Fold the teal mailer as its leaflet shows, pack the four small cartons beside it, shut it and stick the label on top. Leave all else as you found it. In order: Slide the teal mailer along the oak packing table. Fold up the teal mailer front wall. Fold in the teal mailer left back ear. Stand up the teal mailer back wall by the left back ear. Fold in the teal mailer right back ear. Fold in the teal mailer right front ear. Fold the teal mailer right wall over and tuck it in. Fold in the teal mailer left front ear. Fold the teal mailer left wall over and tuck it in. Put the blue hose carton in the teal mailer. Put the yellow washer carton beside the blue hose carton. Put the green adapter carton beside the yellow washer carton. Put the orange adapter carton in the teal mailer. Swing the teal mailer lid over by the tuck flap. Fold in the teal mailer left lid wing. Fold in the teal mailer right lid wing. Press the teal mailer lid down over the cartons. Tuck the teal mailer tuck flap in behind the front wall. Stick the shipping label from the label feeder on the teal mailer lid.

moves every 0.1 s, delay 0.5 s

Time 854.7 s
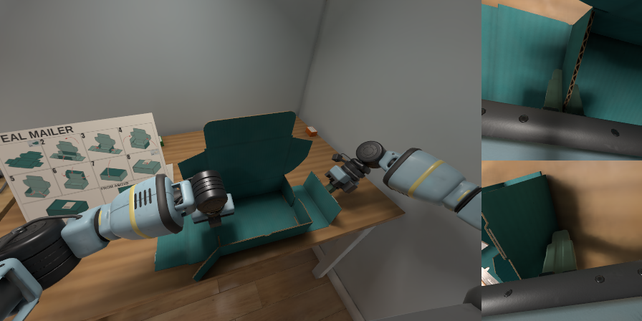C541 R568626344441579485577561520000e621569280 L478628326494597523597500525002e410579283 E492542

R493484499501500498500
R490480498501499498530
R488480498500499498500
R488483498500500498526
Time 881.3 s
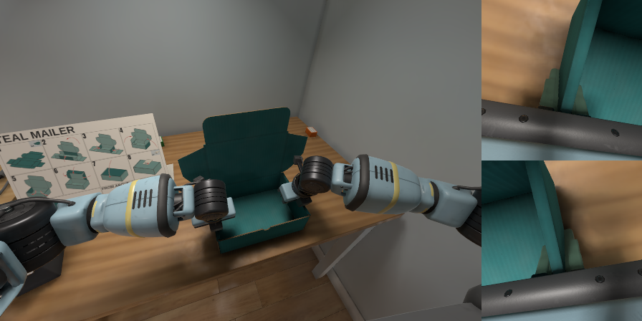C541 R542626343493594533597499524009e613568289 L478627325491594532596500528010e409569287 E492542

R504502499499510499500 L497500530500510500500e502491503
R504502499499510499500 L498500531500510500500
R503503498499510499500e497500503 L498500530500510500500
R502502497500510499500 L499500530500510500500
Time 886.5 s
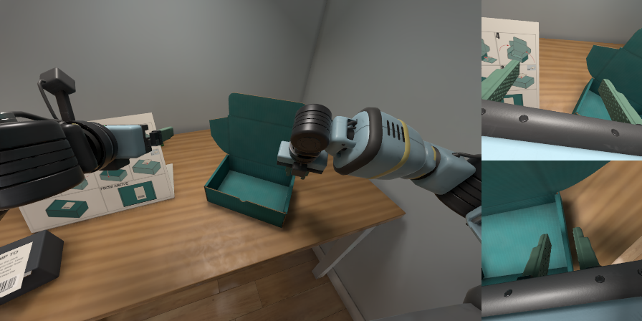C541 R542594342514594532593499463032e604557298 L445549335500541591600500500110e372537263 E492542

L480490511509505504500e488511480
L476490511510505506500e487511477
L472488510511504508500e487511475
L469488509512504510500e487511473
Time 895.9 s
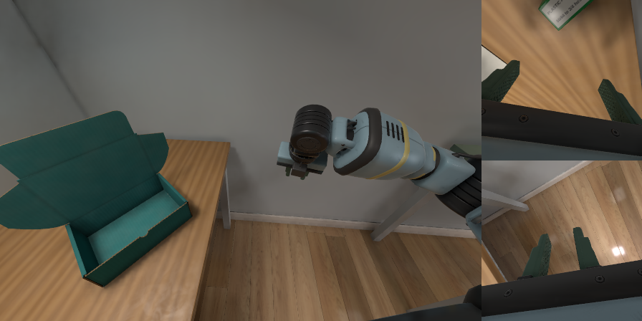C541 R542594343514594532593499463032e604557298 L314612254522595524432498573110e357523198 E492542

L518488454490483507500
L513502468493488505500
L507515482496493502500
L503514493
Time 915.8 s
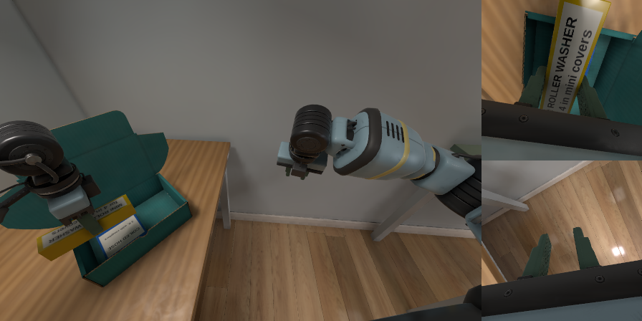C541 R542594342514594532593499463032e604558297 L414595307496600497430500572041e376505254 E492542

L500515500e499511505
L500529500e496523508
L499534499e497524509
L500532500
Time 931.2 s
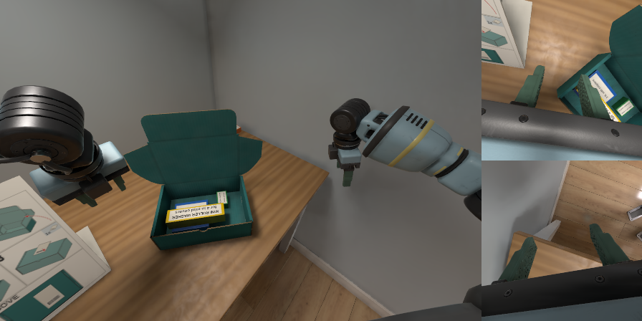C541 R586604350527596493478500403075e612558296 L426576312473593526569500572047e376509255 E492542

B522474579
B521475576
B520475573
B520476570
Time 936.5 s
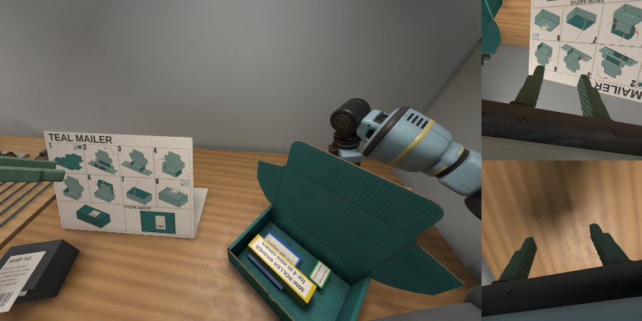C541 R586604350527596494478500402075e614558291 L414553312554560559417526550047e357519207 E492542

L497480516494488461500e496528505
L498481516494489461500e496526509
L498483517493491462500
L500485517492493463500
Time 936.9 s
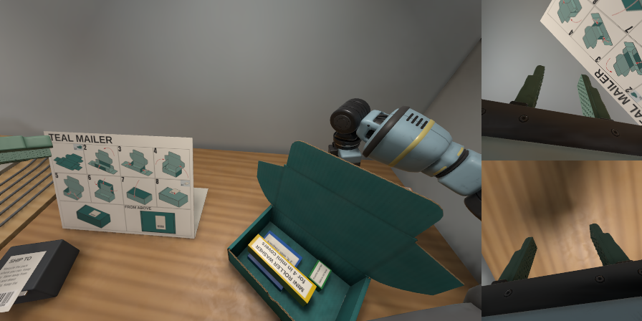C541 R586604350527596494478500402075e614559291 L412543318562528574436572526047e354530204 E492542

L501489518490495464500
L504491518490496466500
L506492519490497467500
L509495518489498469500
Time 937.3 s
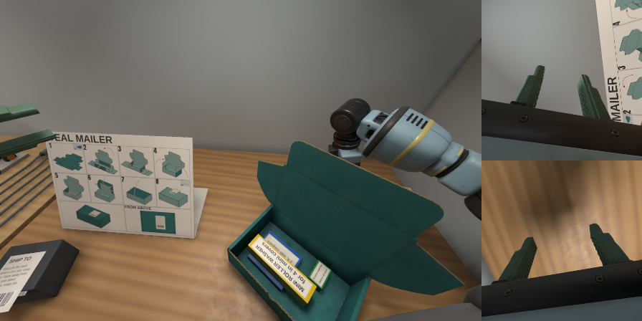C541 R586604350527596494478500402075e614558290 L411535324558503581478597512047e353539206 E492542

L510498518488499471500
L512500517488499473500
L513502517488500475500
L515503515488500477500e504500523
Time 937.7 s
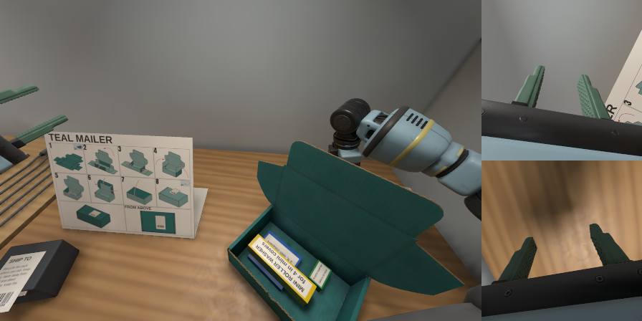C541 R586604350527596494478500402075e614558290 L412530331550487586530595497047e353547213 E492542

L516504514488500479500e504495522
L517504513488500481500e504493521
L516506512488499483500e504493519
L515506511488499485500e505492519
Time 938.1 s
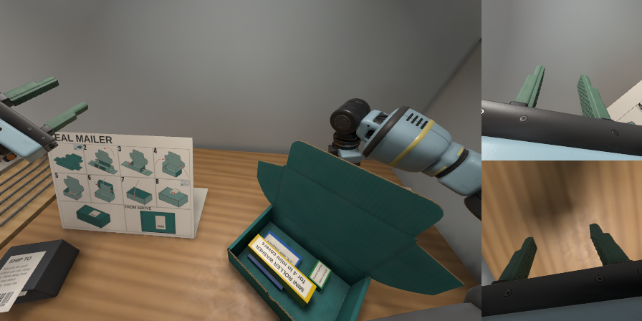C541 R586604350527596494478500402075e614558291 L417530339542483589567572482047e354550223 E492542

L515506509489499487500e505491517
L514507508489498489500e505490516
L512506506490498490500e505489514
L511508505491498491500e504490512
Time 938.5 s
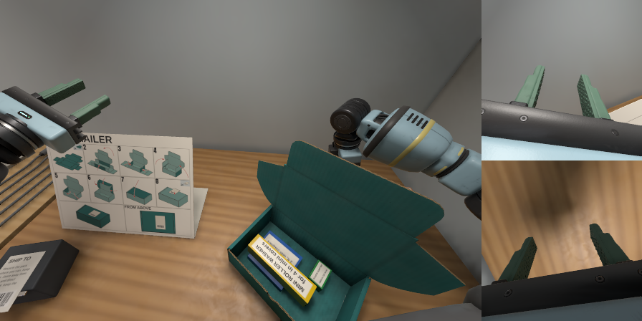C541 R586603350527596494478500402075e614558290 L425532346537488592586541470047e357549235 E492542

L510506505492498493500e504490511
L508506504493498494500e504490509
L506505503494498495500e504491508
L505505502495498496500e503492506
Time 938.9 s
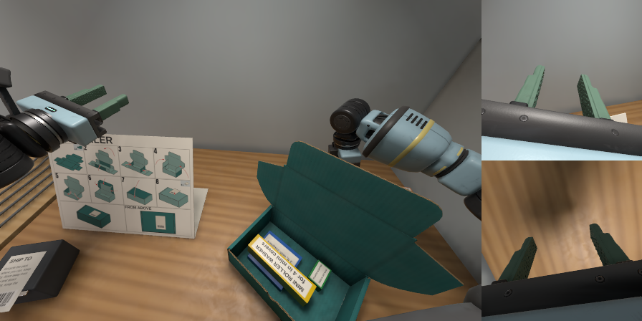C541 R586604350527596494478500402075e614559291 L431535349534497594593519467047e359545242 E492542

L505505502495498496500e503493506
L504502501496499497500e502494504
L502504501497499498500e501498503
L501501501e501497502
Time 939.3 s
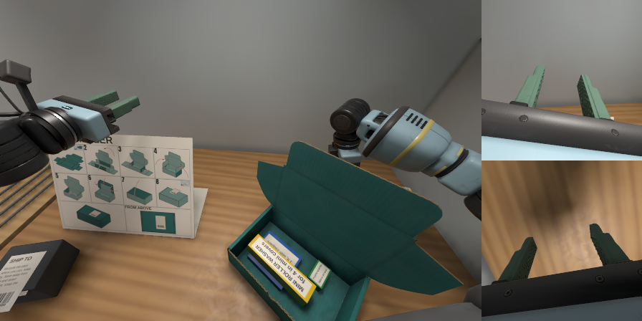C541 R586604350527596494478500402075e614559291 L435537351531504595595507469047e361541247 E492542

hold
L500499500500500500500
L500501500
hold
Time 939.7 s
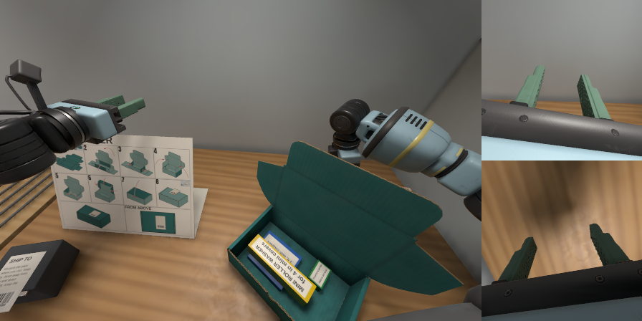C541 R586604350527596494478500402075e614558290 L436538351529509595596500471047e362538248 E492542

hold
R522500500500500499500
R545500499500500498500
R559500498499500497500
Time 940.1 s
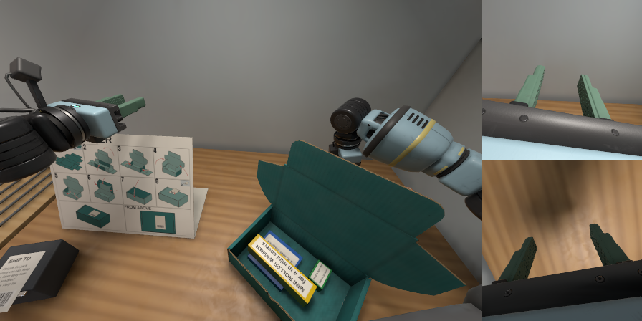C541 R586603350527596494478500402075e614558290 L436538352529509595596500471047e362537249 E492542

R562501499499500497500e521491481
R562501499499500497500
R562500499500499497500
R563500499500499496500
R562500499499500496500
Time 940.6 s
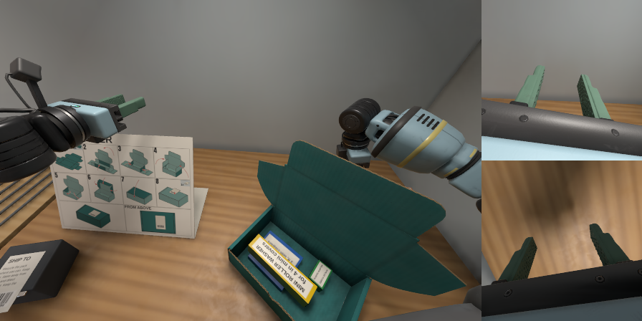C541 R595603349529596494478500403075e618558287 L436538352529509595596500471047e362537248 E492542

R557502499499500497500
R550505499500500497500
R533515499e502500497
R516523500500500498500
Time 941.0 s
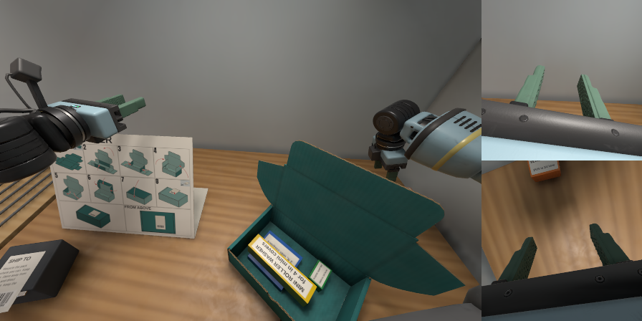C541 R625604348533594492479500402075e627554278 L436539352529509595596500471047e362537249 E492542

R505517500
hold
hold
hold
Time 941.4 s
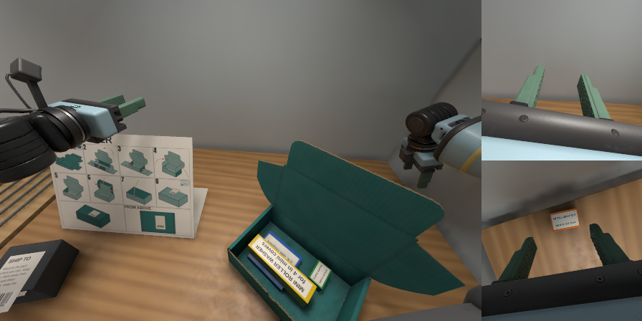C541 R648605347537592491478500402075e629554275 L436539352529509595596500471047e362537249 E492542

hold
hold
R499500501
hold
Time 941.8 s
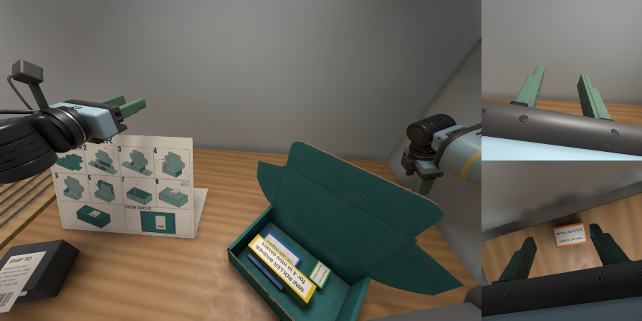C541 R651612347538592491478500402075e629556275 L436539352529509595596500471047e362538249 E492542

R499500501
hold
hold
hold
R500512494500501500497
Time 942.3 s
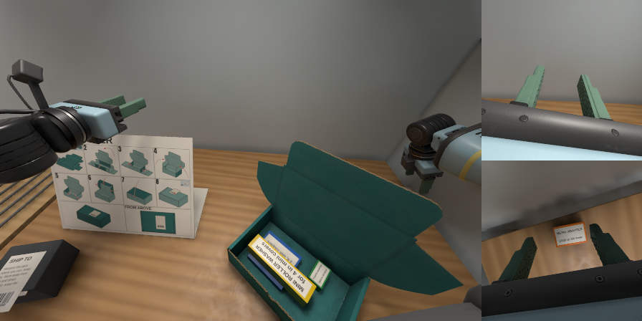C541 R650611347538592491478500402075e628556276 L436539352529509595596500471047e362538249 E492542

R500523489
R501528491500501500500
R501527496500501501497
R500523499
R500517499500500500497
R499509500
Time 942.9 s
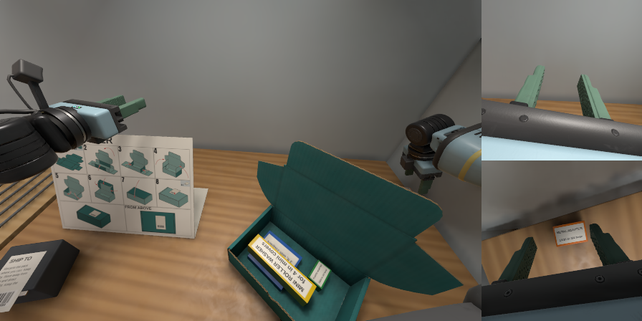C541 R650613347538592491478500403075e629556275 L436539352529509595596500471047e362538249 E492542

R499503500500500500497
R500500500
R500500500500500500497
hold
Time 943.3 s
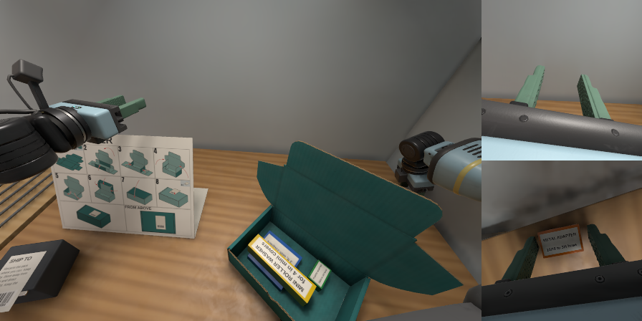C541 R651625344538592491477500403066e628561274 L436539352529509595596500471047e362538249 E492542

R500500500500500500497
hold
R500500500500500500497
hold
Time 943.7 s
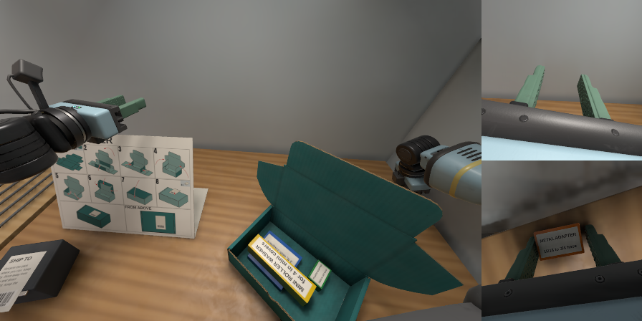C541 R650627344538592491477500403060e628561274 L436539352529509595596500471047e362538249 E492542

R500500500500500500497
hold
hold
hold
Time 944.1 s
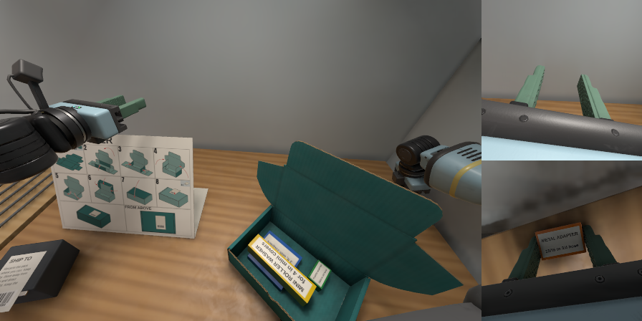C541 R650627344538592491477500403055e628561274 L436539352529509595596500471047e362538249 E492542

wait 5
R500482501500496500500
R496464503500492501500
R483457508500489501500
R468460513500487501500e500486504
R457464517500486500500e495489510
R453468519500486500500e491492514
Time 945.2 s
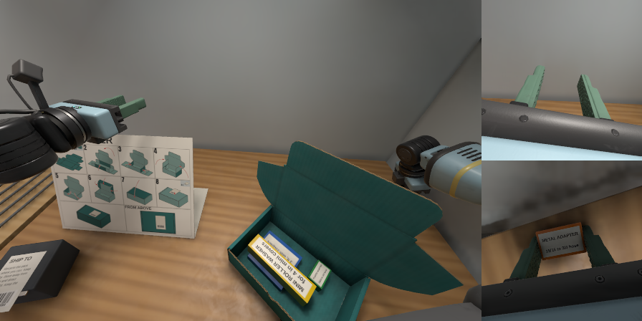C541 R650624344538592491479500402054e629560273 L436539352529509595596500471047e362538249 E492542

R451471519500486500500
R452470519500487500500
R453470519500488499500
R455472518500488499500
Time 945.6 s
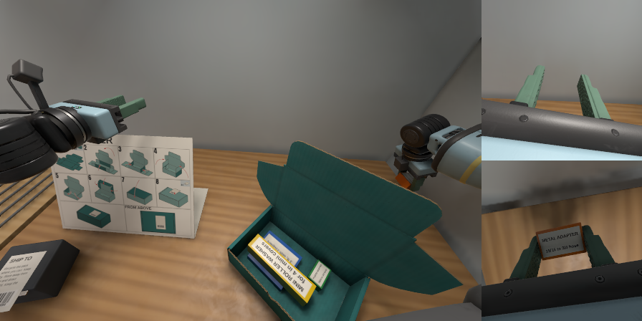C541 R638607349538592499497500400054e629554274 L436539352529509595596500471047e362538249 E492542

R462476515500489499500
R471482512500492499500
R484490506500496500500
R495497502
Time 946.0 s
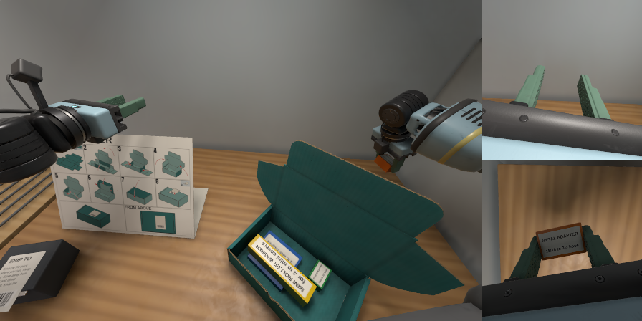C541 R620595357538592506515500401054e625552280 L436539352529509595596500471047e362538249 E492542

hold
hold
hold
hold
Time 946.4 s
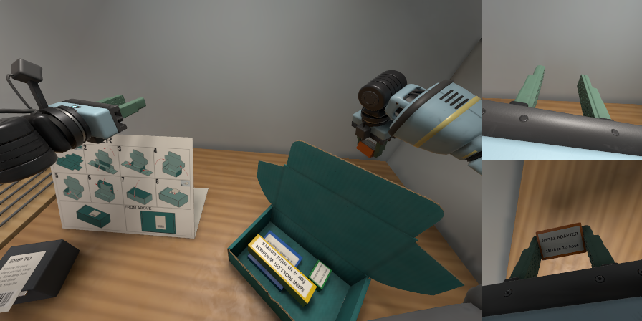C541 R605586363538592511529500404054e617550289 L436539352529509595596500471047e362537249 E492542

B499501498
B497504491
B494509482
B490514472
B487519463
B485523455
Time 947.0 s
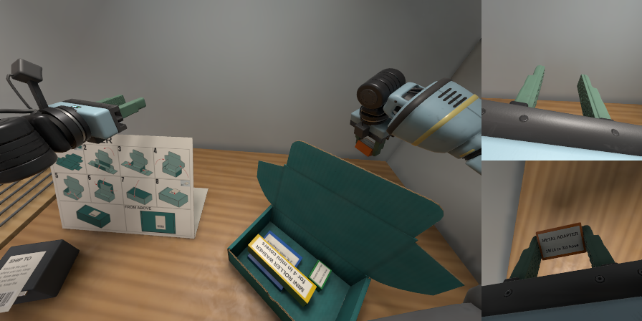C541 R605586363537592511529500404054e617550289 L436539352529509595596500471047e362537249 E492542

B483527447
B481530440
B479533435
B477535430
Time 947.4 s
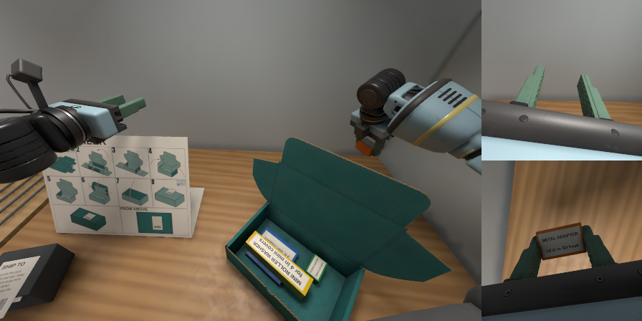C541 R605586363537592511529500404054e617550289 L436539352529509595596500471047e362537248 E492542

B476537426
B476539424
B476540423
B476540423
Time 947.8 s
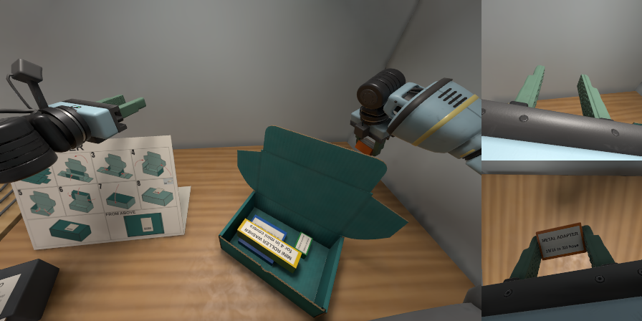C541 R605586363537592511529500404054e617550285 L436539352529509595596500471047e362537251 E492542

B476539424
B477537427
B478535431
B479532435
